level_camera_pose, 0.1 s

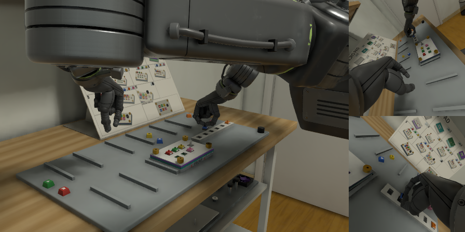R 101 313 910, -1 100 0, -80 -1 60, 0, tips 15 32 90, 18 44 92, 6 36 56, -8 33 50, -17 32 46. L -124 220 637, 0 100 0, -32 0 -95, 9, tips 13 -24 105, 13 -55 105, 5 -36 63, -8 -34 56, -18 -33 50. Base. Camera 361, 1 30 95, 100 -3 0
R525578478499600500420499560000t500500500i500500500m500500500r500500500l500500500 L469555409500600500468500405009t500500500i500500500m500500500r500500500l500500500 B500500500

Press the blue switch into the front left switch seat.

R521573467499600500421499561000t501506497i500494496l501500500 Lt500501500r500500499
